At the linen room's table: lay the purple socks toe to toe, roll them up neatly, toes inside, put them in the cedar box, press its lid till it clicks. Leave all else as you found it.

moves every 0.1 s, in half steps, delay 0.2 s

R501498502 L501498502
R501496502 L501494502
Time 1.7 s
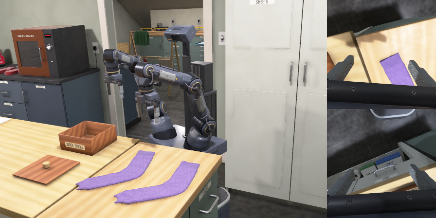C517 R425620706500600500570500428110e451588775 L476625617500600500570500428110e530596665

R501486502e499486498 L501486502e497488499
R503472501e500472500 L501472502e500472500
R503458501e500460500 L503458501e500458500
R501450502e499458496 L503450501e496458499
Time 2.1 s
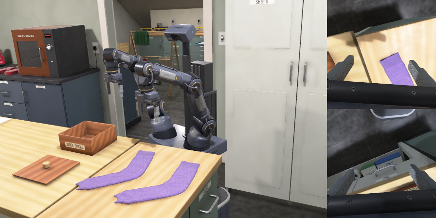C517 R425617706500600500570500428110e451585775 L475622617500600500569500428110e529594665

R501444502e498456494 L501444502e493460498
R501450502e499458496 L501450502e495460497
R503454501e499458498 L501454502e497458499
R503458501e499458498 L503458501e500458500
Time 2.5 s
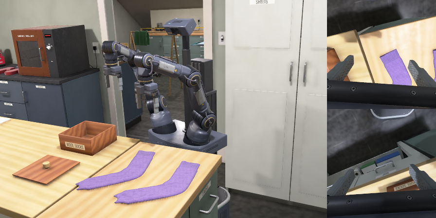C517 R424607706500600500570500428110e451576774 L475612617500600500569500428110e529585665

R501458502e499458498 L501456502e500458500
R501454502e499456498 L501452502e497458499
R501454502e499456498 L501454502e497456499
R503456501e500456500 L503456501e500456500
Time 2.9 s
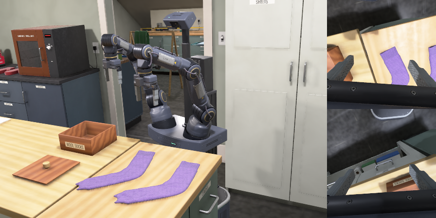C517 R424597706500600500570500428110e451567774 L475602617500600500569500428110e529576665

R503456501e500456500 L503454501e500456500
R501454504e499456498 L501454502e497456499
R501454504e500456500 L501456502e499456498
R501464502e501456502 L501464504e504456501
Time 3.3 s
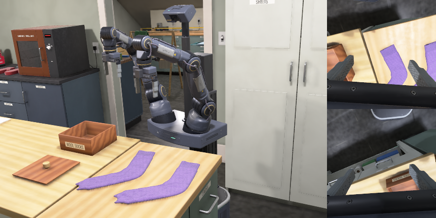C517 R425588706500600500570500428110e451557774 L476593617500600500569500428110e529566665

R503476501e499464503 L503476501e507462502
L503490501
hold
hold
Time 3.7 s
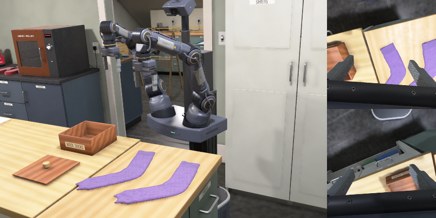C517 R425583706500600500570500428110e451550775 L476588617500600500569500428110e530559665

hold
hold
R501498502 L501496502498494501500
L501498502497486503500
L501498502493474504500
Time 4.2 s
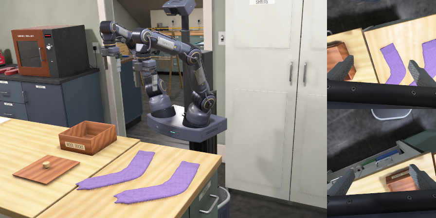C517 R425583706500600500570500428110e451551775 L476588617500600500570500428110e530559666

L502498499489464506500
L501496497485458507500
L501498497486456509500
L501498497488456508500
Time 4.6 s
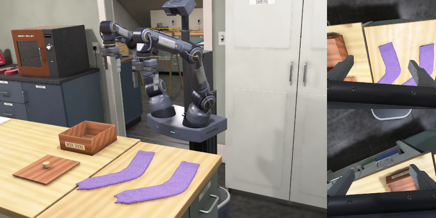C517 R424583706500600500570500428110e451551775 L475588617498600494583499444110e533556669

L500498500490460507500
L500498500491468505500
L502496499493480504500
hold
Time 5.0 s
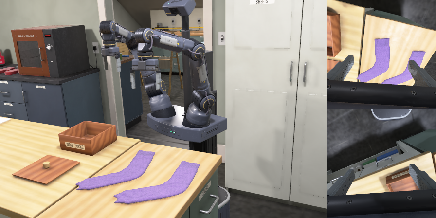C517 R424583706500600500570500428110e451551775 L475588616496599484596500471110e536554672

hold
hold
hold
hold
L502498506
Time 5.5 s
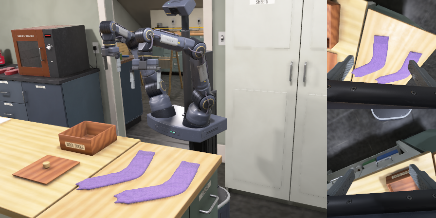C517 R424583706500600500570500428110e451551775 L475588616495598482597501477110e537554673

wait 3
L503498501
B503502506
B508504516
B513508529
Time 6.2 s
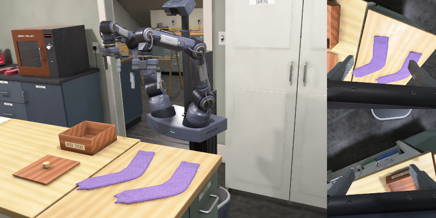C517 R424583706500600500570500428110e450551774 L475588616495598482597500477110e537554672

B518511540
B523515551
B527517559
B531520567
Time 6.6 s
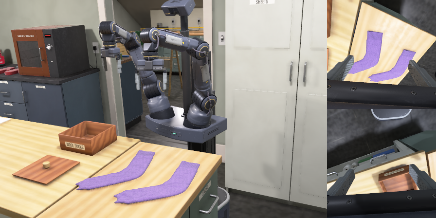C517 R427583690500600500576500435110e447551758 L487588605497598482599500486110e544554666

B534522574
B535523578
B535523580
B536524580
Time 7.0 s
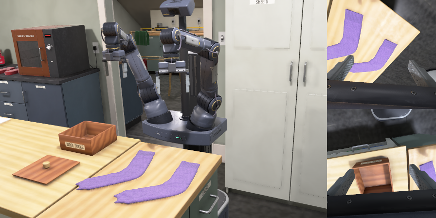C517 R439583656500600500587500452110e444551725 L514588585501598481600500506110e559554656

B536524581
B535523577
B533521573
B529519565
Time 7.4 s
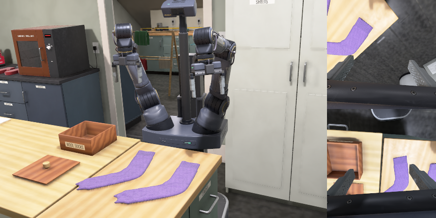C517 R461583622500600500596500473110e450551690 L550588569505598482596500529110e577554649

B524516556
B521514548
B517510536
B511506523
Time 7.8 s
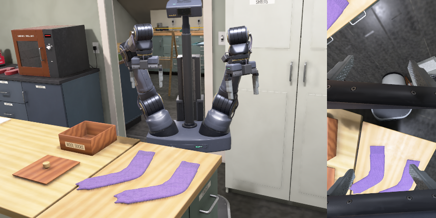C517 R483583599500600500600500491110e459551666 L581588564508598483589501546110e592554647

B506503512
hold
hold
hold
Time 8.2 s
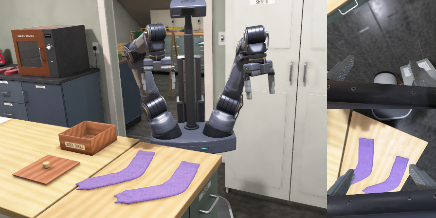C517 R492583592500600500600500497110e462551659 L591588563509598484586501551110e596554646

hold
hold
hold
R494510489496504501460 L486508502498504501460
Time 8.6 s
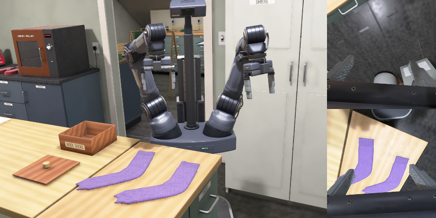C517 R491583592500600500600500497110e462551659 L591588562509598484586501551110e595554646

R488524470493512504460 L470520503498510501460
R480544445488520508460 L446538502496520499460
R474558424482528510500 L427554502496528499500
R467570410478532511460 L413564505494532500460
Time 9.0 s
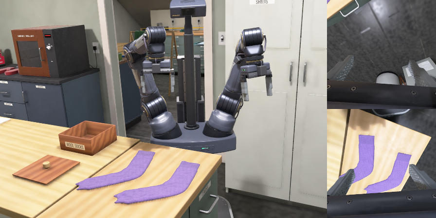C517 R489588585497600496599503489095e463551658 L585592562508598482589501545103e595553648

R466572406476534512460 L411566503494532500460
R466574406477534514466 L409566504494534500462
R465574404477534514500 L409568504494534500500
R465574404477534514500 L409568504494534500500
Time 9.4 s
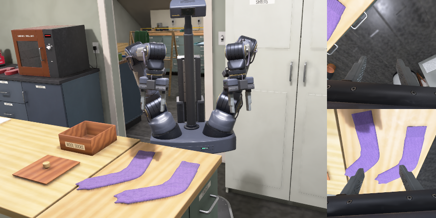C517 R483603566486597483593508465057e466553650 L566606563503597476597502522046e594552649

R465574404476536512500 L407568505494534500500
R465572404475536512500 L407568505494534500500
R466572406475534514500 L409566506494532500500
R466572406475534514500 L408568506494534500500
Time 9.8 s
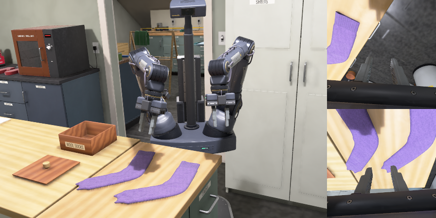C517 R475619546471592474581508442036e472559637 L547621563498596472600502498036e590553645

R465574404476534512500 L407568505494534500500
R465568410476534512500 L411564503494532500500
R467566416479532513500 L416560506494530500500
R477548436482524510500 L439546505496522501500
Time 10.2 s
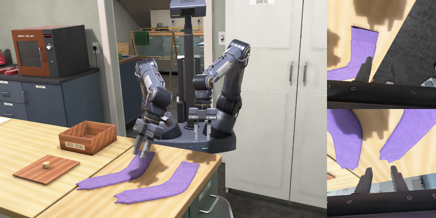C517 R468634526456584469563504423036e480572621 L528635563491595469597501474036e582556638

R485532459487516506500 L459528505496516501500
R492512482 L480512502
hold
L501498502500500500500
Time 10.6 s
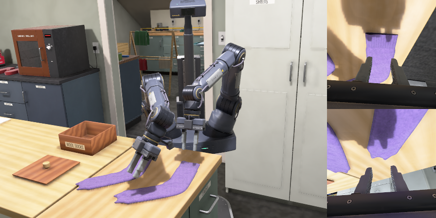C517 R464642516448579468553500415036e484583612 L518642564487594468593500463036e577558635

hold
L503498501
hold
R501496504 L503498501
L504498501
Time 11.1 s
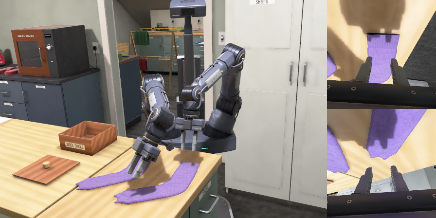C517 R464642516448579467553500415036e484583612 L518642564487594468593500463036e577558635

hold
hold
hold
R492512496 L497512497500498500500
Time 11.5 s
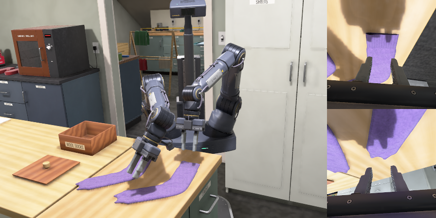C517 R464642516448579467553500415036e484583612 L519642564487594468593500463036e577558635

R481528487 L495528491500494500500
R467550477 L493550483500490500500
R459562471498498501500 L489560480500490500500
R465558476 L493556483500492500500
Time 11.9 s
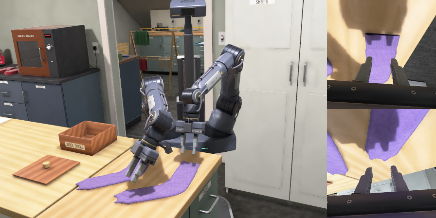C517 R461647513448579467553500415036e483587610 L518648562488594468594500466036e574560632

R479540486 L494542489498494501500
R490526495 L499528496
R496520499 L499520498
R498514501 L501514497
